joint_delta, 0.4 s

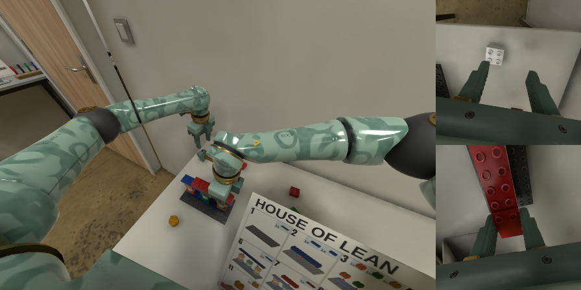R joints 105 -2 -107 100 -114 86 -5, 376 73 866, 0 0 -100, 99 -16 0, 31. L joints 86 36 -80 77 111 -106 -36, 589 236 852, 1 0 -100, 94 -34 1, 52. Torso joints 265. Base. Camera 174 27 1301, 66 23 -71, 32 -95 0

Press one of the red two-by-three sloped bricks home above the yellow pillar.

R495498496497498497500470 L500499500499500500499500 B500500500
